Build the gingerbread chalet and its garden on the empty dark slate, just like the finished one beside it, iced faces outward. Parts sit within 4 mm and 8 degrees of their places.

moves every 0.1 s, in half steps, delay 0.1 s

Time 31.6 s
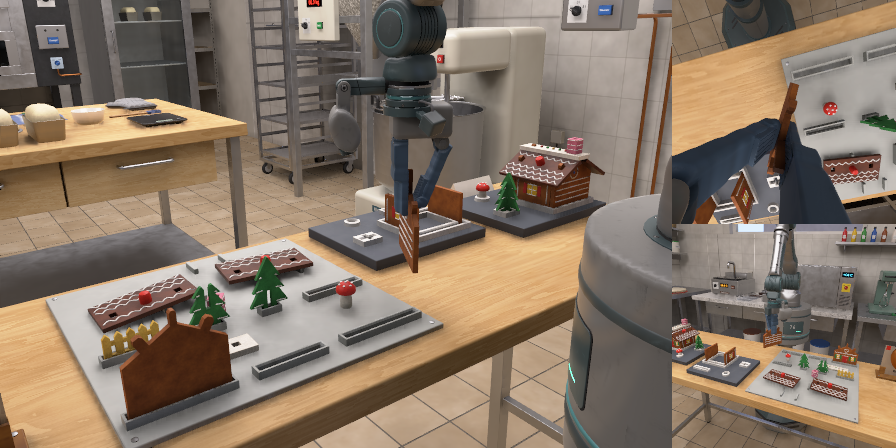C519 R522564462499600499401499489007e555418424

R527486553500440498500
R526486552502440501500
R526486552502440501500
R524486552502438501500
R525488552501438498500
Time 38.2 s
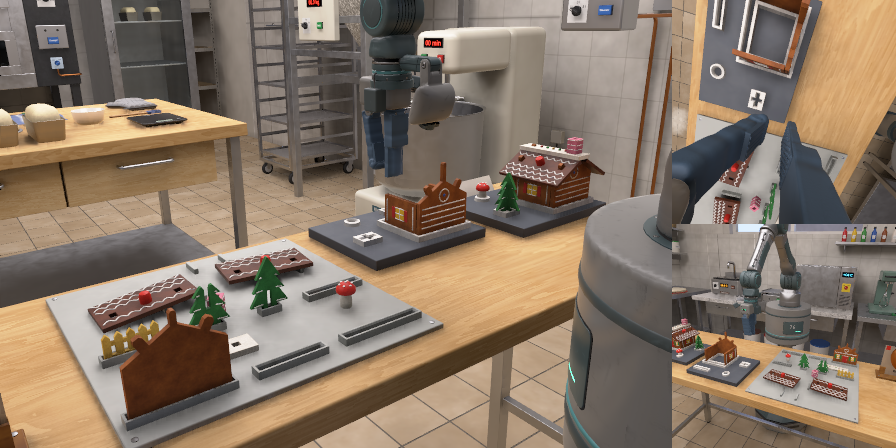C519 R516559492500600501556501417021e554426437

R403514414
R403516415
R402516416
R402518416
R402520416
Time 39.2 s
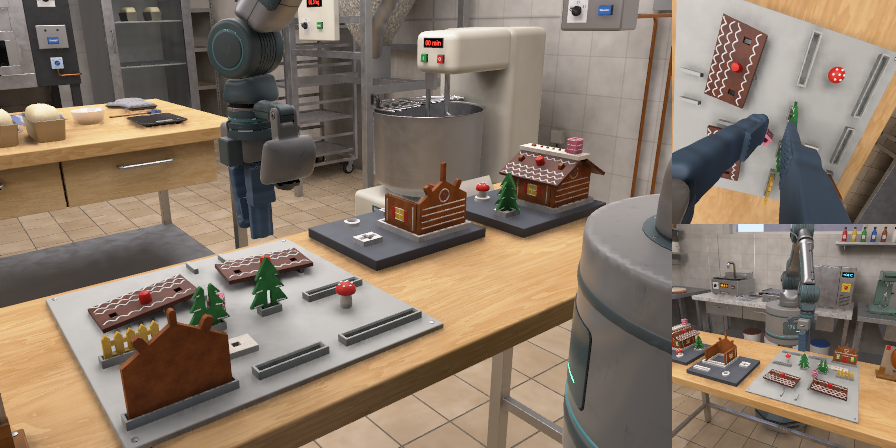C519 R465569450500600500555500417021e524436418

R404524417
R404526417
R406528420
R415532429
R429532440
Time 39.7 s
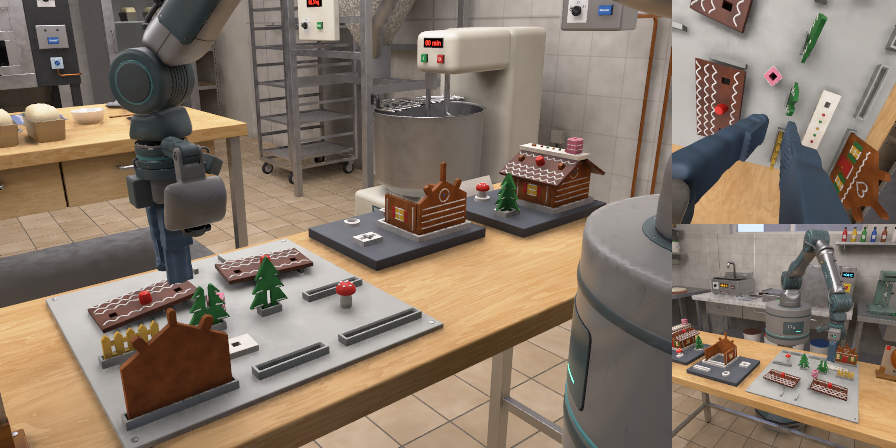C519 R441576429500600501555500417021e510449407

R450528457499500502500
R470520473
R488510489
hold
hold
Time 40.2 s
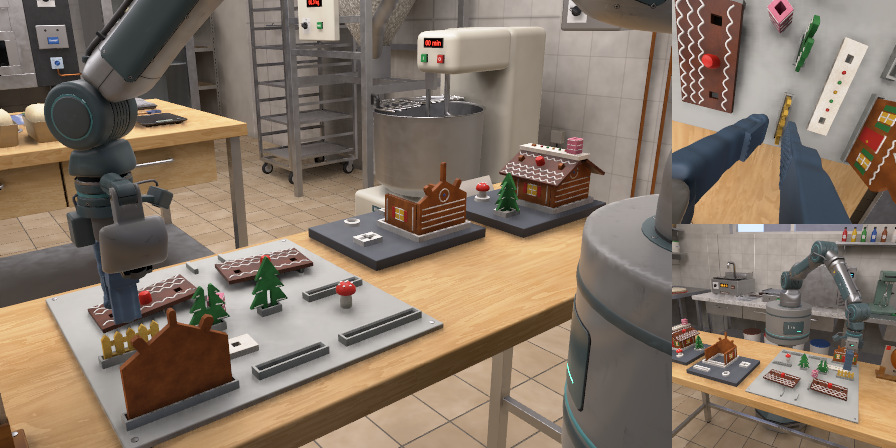C519 R429583418500600500555500417021e502460402

hold
hold
R503496502
hold
R503496502
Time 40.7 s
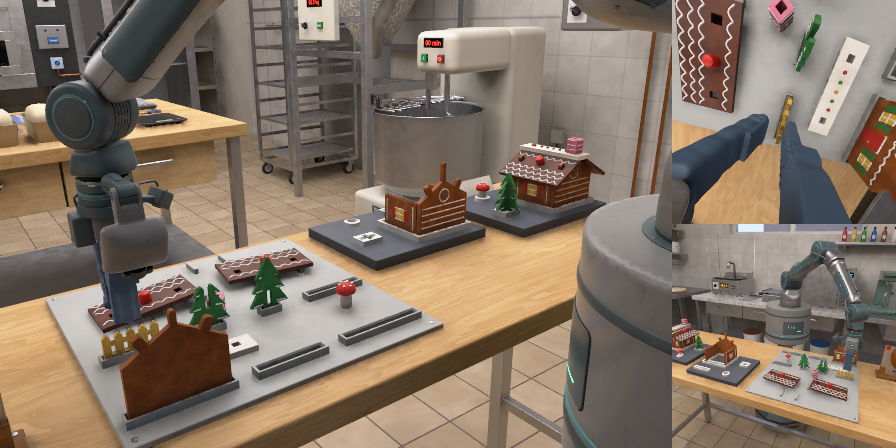C519 R429583419500600500555500417021e502460402

hold
hold
R504510501500498500500
R508524498
R508542498500498500500
R504548501
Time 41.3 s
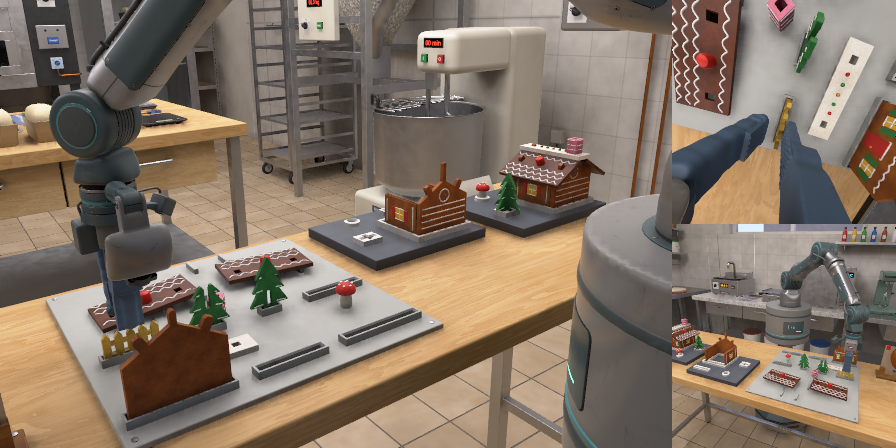C519 R429586419500600500556500417021e502461402

R502538501
R501518503500500500485
hold
hold
R502496501
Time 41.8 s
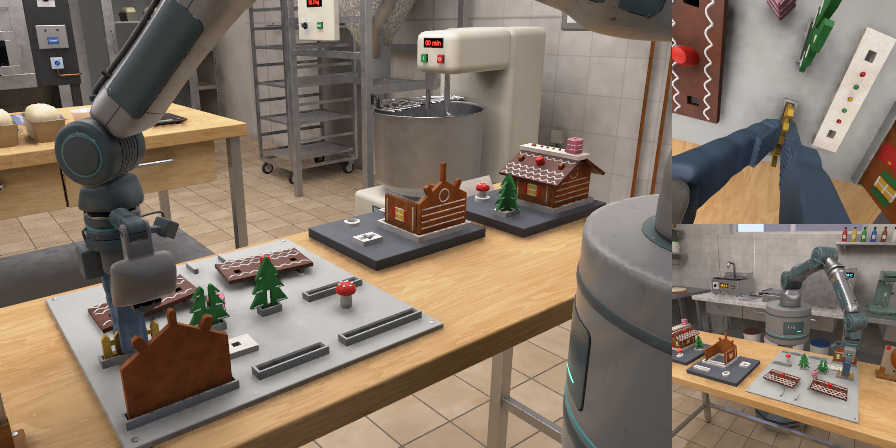C519 R429593419500600500557500418005e500466403

R502494501
R502482501499500502497
R502464501
R505446506
R515436517
R534430543
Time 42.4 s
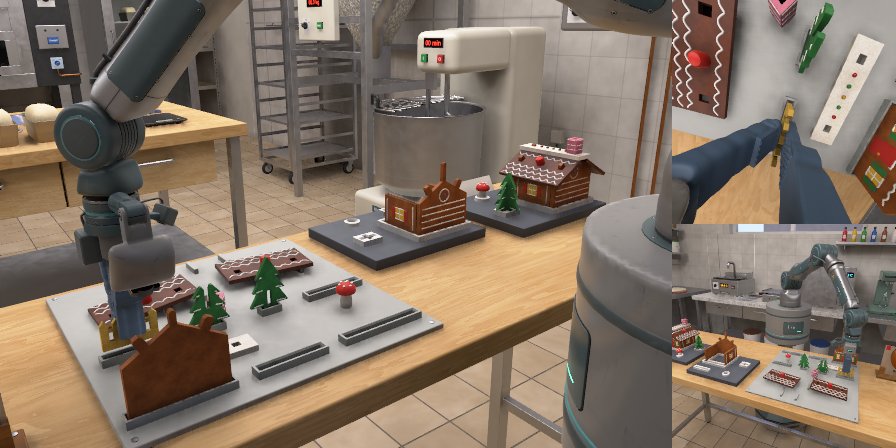C519 R429587420500600500557500418005e502462403

R551430570
R567450590
R574474600
R577494602501500498500
R576498601
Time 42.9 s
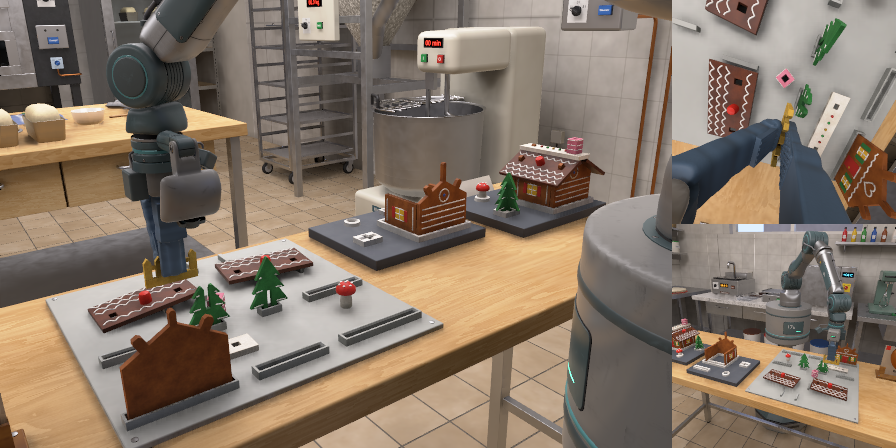C519 R442574437499600499557500418005e512449412

R576498601
R577500600
R576500601
R576500601
R576498601
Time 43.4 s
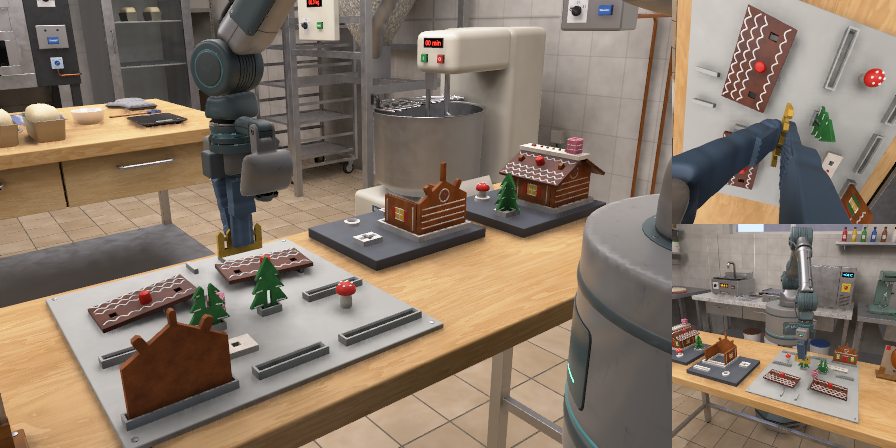C519 R461575463499600499557500418005e521446426

R577500600
R575500599
R575500599
R575498599
R577498600
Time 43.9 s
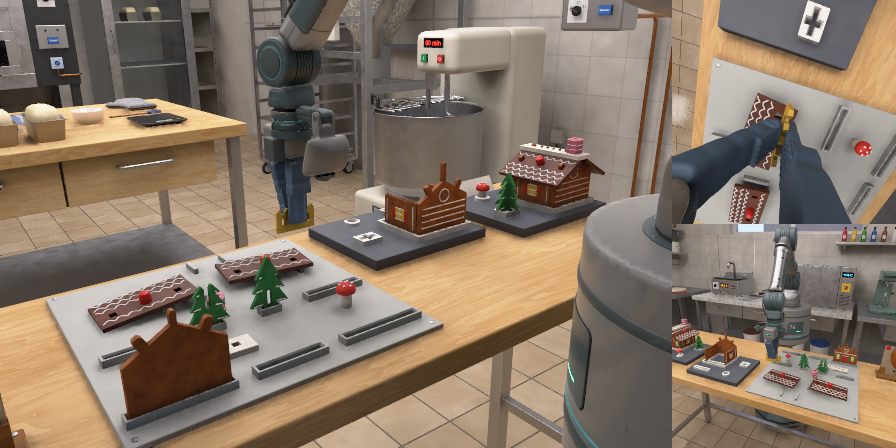C519 R480575490499600499557500418005e531447441

R577500600
R575500599
R575500599501500498500
R575498599
R575500599
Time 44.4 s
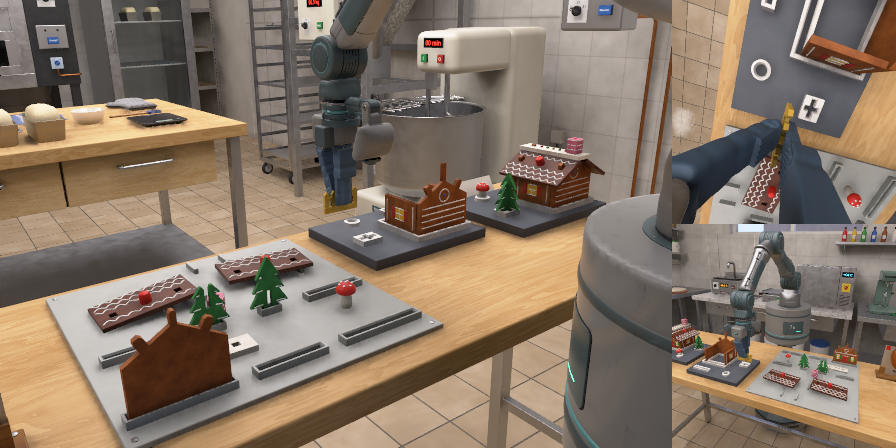C519 R499576516500600499557499418005e542452454

R575502599
R573512597
R572518596
R568522588
R561522577
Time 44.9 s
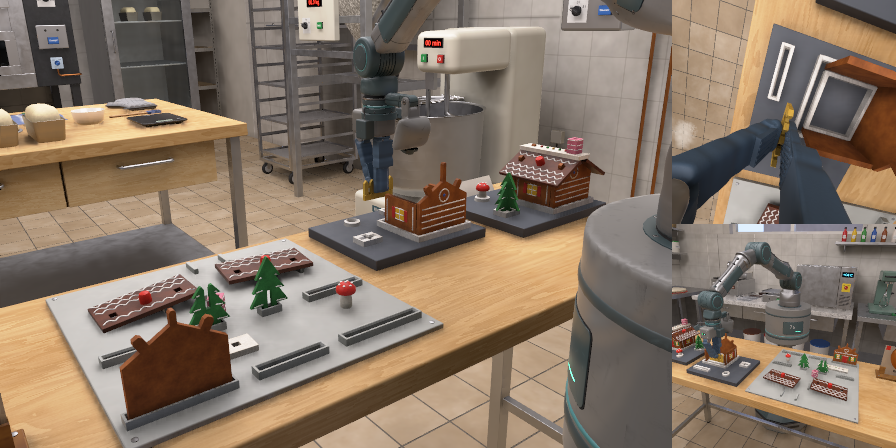C519 R517579542500600499557499418005e553466468

R542526551
R523526526
R507516507
hold
hold
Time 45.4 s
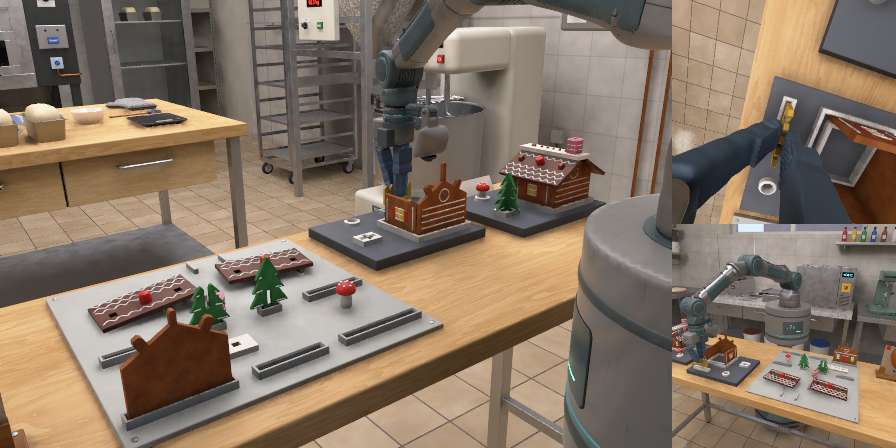C519 R527585554500600499557499418005e557479474

hold
hold
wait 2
R500496493
hold
hold
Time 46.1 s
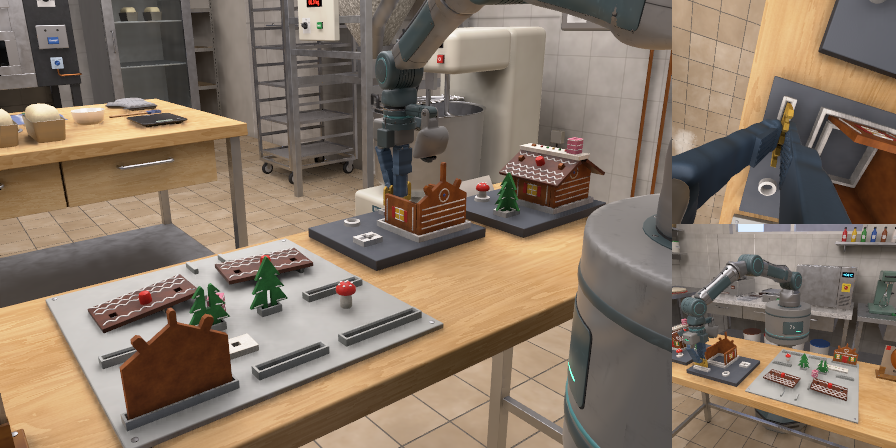C519 R527585554500600499557500418005e557478474

R501496498
hold
R501498498
R499502497498502499500
R501506496
R501510496
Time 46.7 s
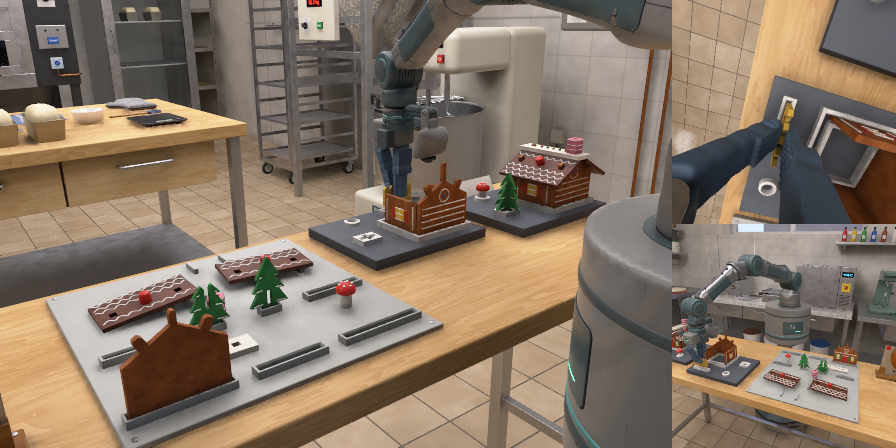C519 R526585554500600499556499417005e557479474

R502508497
R502508497
R502508497
R502508497
R501508498
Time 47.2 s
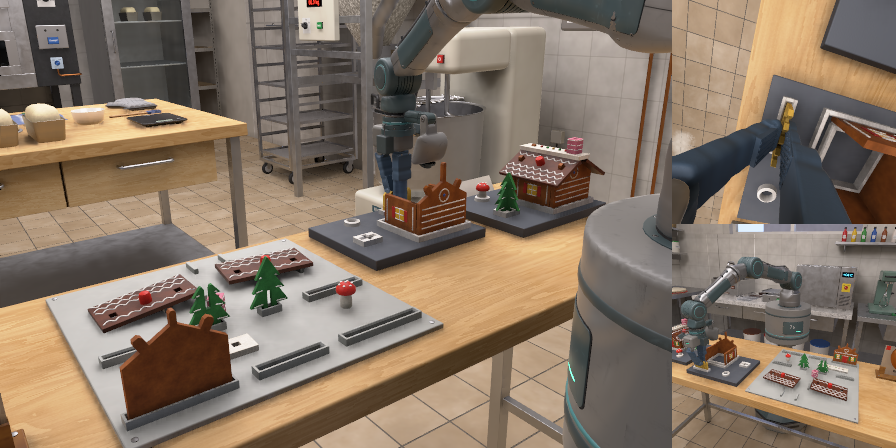C519 R526589554500600499556499417005e557482475

R499506497
R501502496
R501496496
hold
hold
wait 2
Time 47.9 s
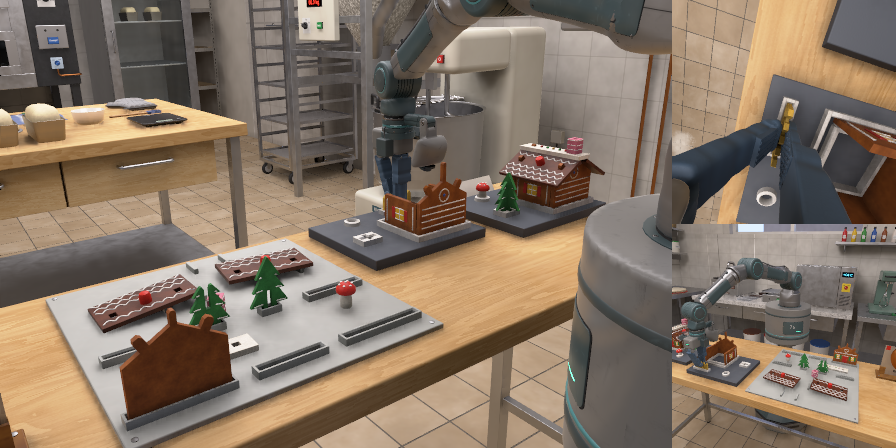C519 R526590554500600499556499417005e557482475

hold
R502496497500500500509
hold
hold
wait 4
R501492496
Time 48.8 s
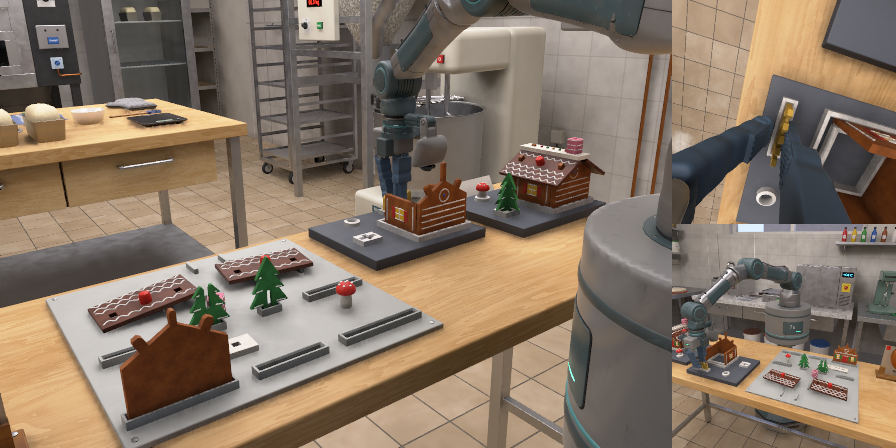C519 R526590554501600499556498417015e557482475

R502480494
R503454495
R501436488
R490438472
R477450445
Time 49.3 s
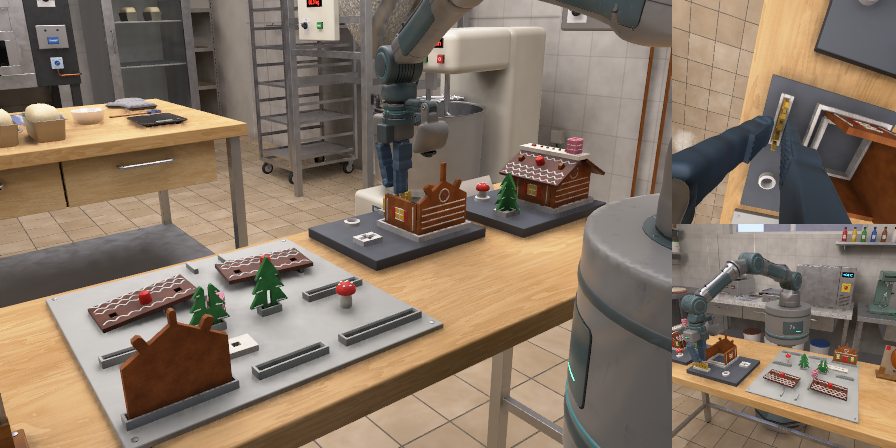C519 R526581552500600499556499417015e557476473

R461454418
R453456395500498500508
R449466383
R449478380500500500500
R448484381
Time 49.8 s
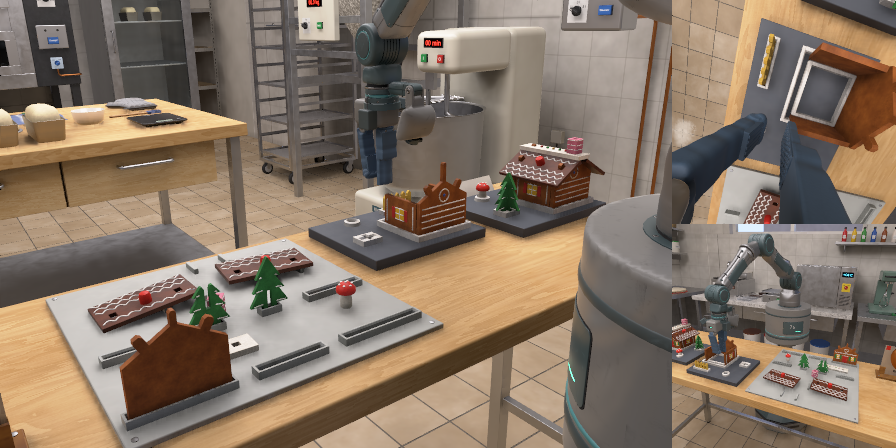C519 R516572529500600500557499418023e552454462

R446484380
R446484381
R446486381
R446486381
R446486381
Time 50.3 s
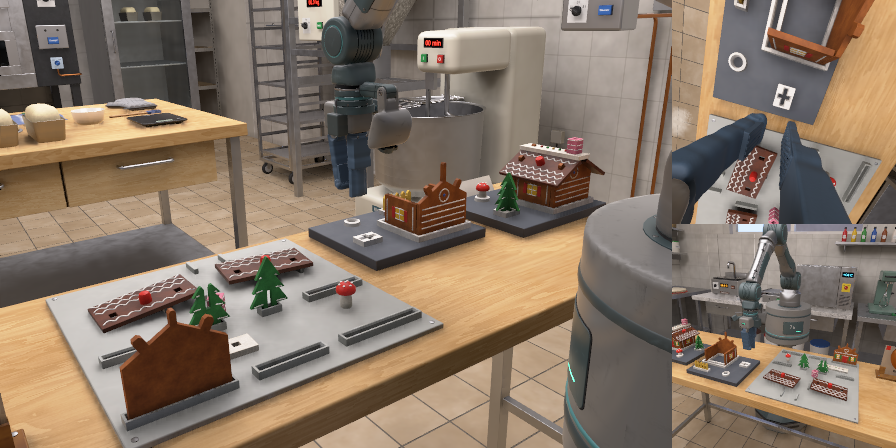C519 R502569499501600500556500417023e545440446

R446486381
R446486381
R446486381
R446484381
R446486381
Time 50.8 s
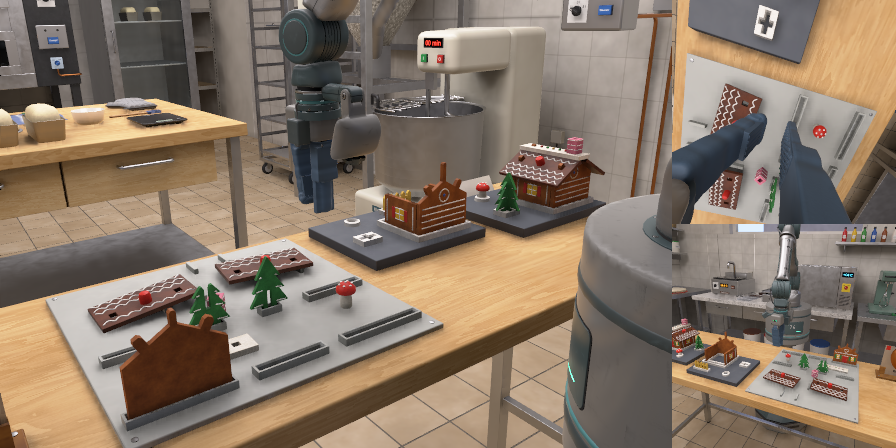C519 R488566469501600500556499417023e538431429

R445488382
R446490381
R446490381499500502500
R446490381
R446492381
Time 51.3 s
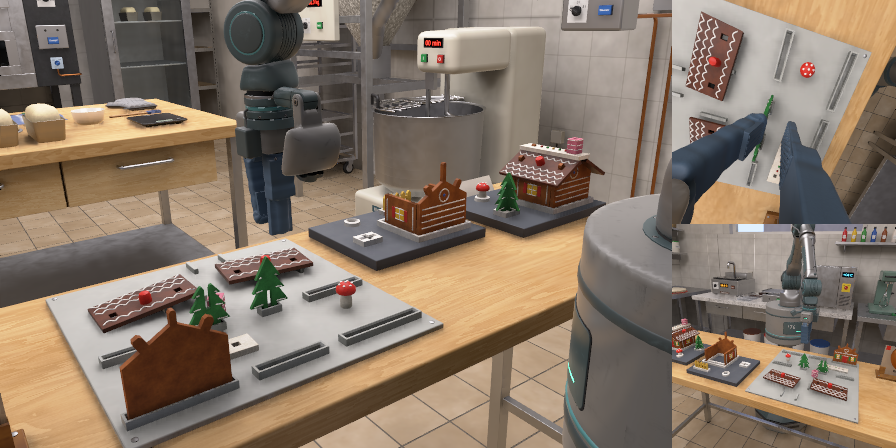C519 R474563439501600500556500417023e531427413

R446494381
R446494381
R445494382
R448496385499498502500
R451498394
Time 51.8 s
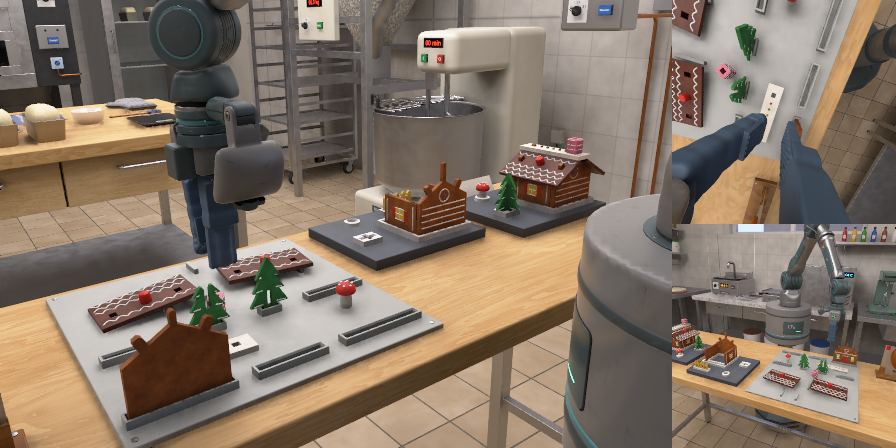C519 R460562409501600500556500417023e525428397

R459498408499500502500
R468500434
R482504459
R494502484
hold
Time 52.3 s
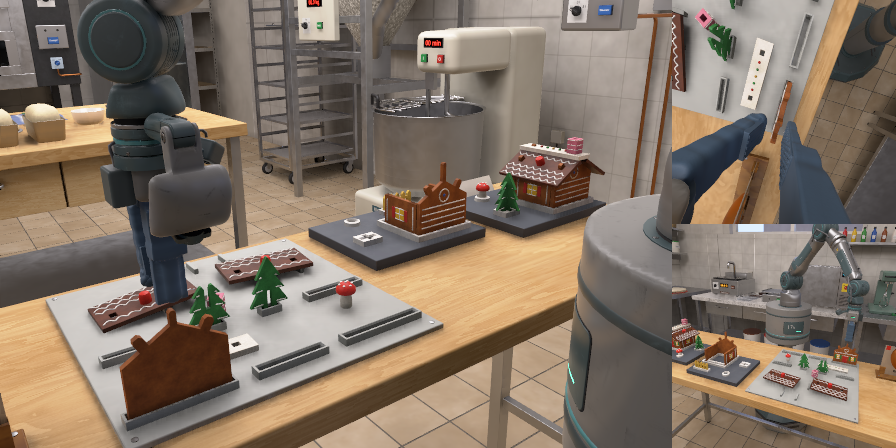C519 R452563391501600501556500417023e520431386

hold
R502498501
hold
hold
R505498503
hold
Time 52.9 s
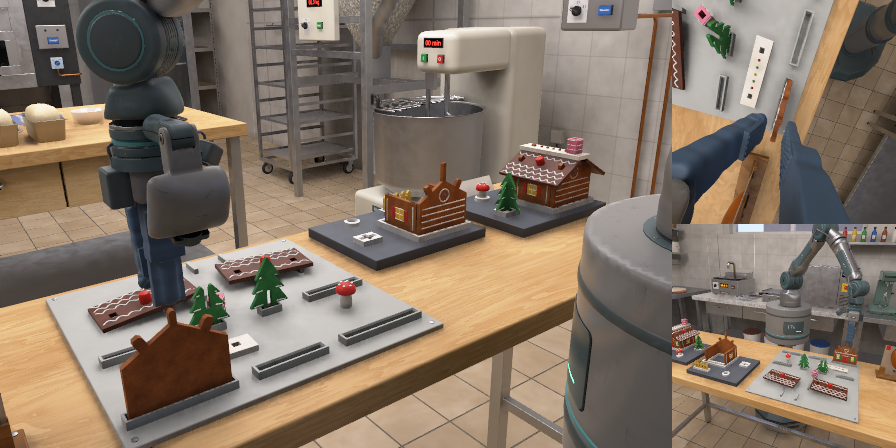C519 R452563390500600500556500417023e520432386

hold
hold
R502518504
R503540507
R504568505
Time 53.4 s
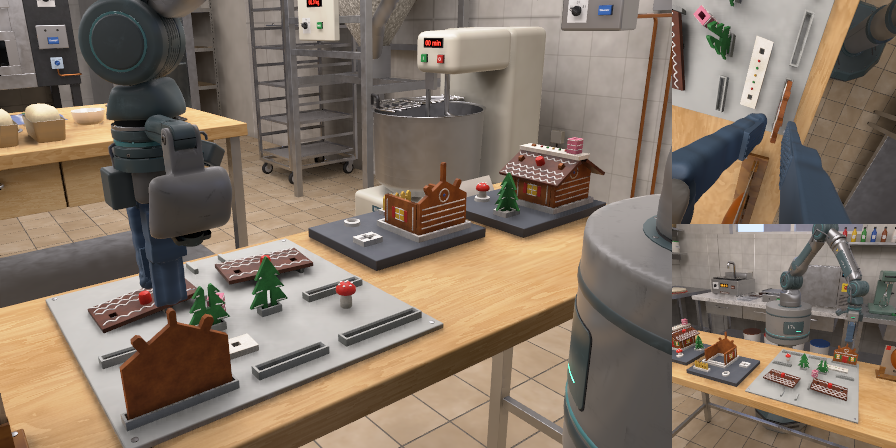C519 R452564391500600500556500417023e519432387

R503576502
R502556501
R501524503500500500484
hold
hold
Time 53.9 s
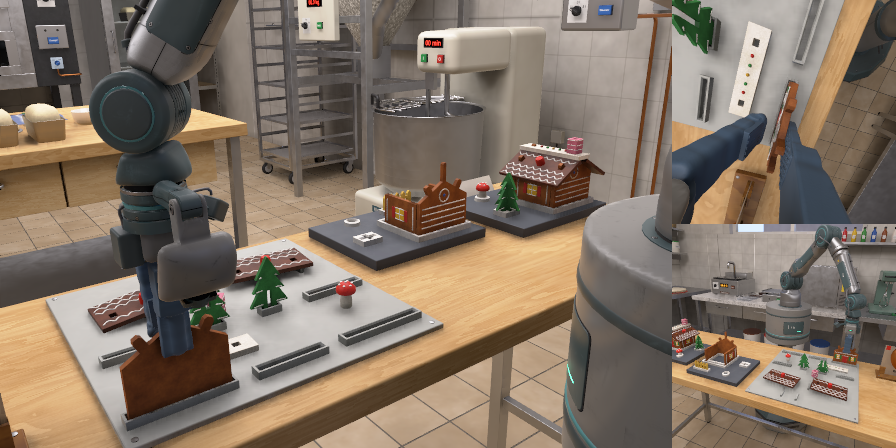C519 R452579392501600500556500417023e512440387

R502496501
R502494501
R502482501
R503464502500500500497
R508448513500500500504
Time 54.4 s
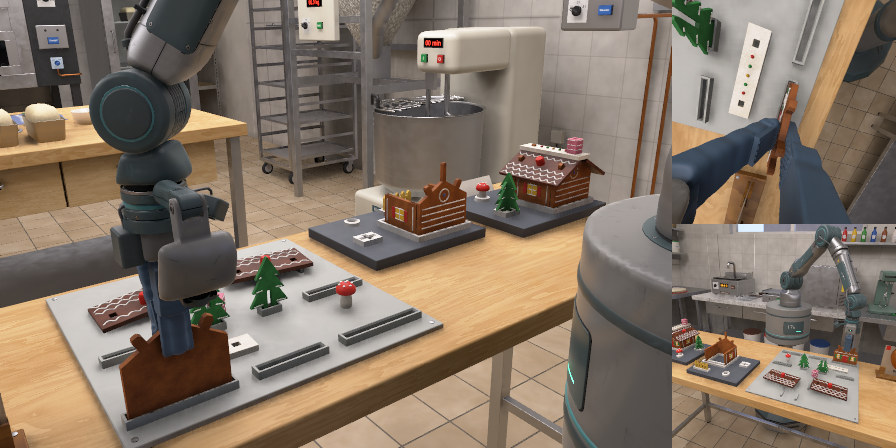C519 R452578392501600500556500417007e512440387

R517442529
R534448563
R552458594
R561466613
R563466616500500500500
